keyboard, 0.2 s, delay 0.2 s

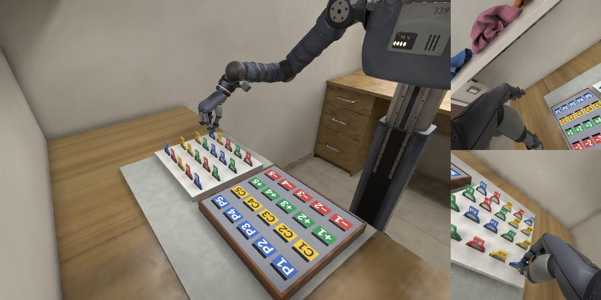R -63 398 787, -5 100 -3, -88 -6 -47, 0, tips 15 37 125, 16 53 126, 6 44 74, -10 40 66, -21 39 60. L 181 -4 312, 0 100 0, 78 0 63, 96, tips 15 12 123, 21 -106 124, 4 -106 125, -13 -107 122, -28 -104 102. Base. Camera 1325, -1 53 85, 100 3 0

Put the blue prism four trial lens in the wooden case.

R> d1 r28 s9 middle 0 0 -3 ring 0 0 -2 little 1 1 -1
